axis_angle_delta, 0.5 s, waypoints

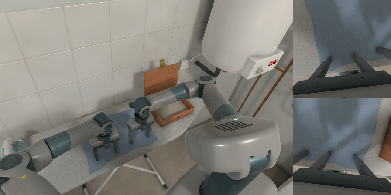R 512 -191 893, 0 0 -100, -19 -98 0, 90. L 538 4 893, 1 0 -100, -20 -98 0, 90. Base. Camera 54 250 1827, 50 -51 -70, -65 -75 8

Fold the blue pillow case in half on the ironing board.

right position: -5.9 1.0 -0.2; rotation: 0.05 0.38 -0.92 1.1
left position: -5.2 1.0 -0.2; rotation: 0.06 0.30 -0.95 1.1
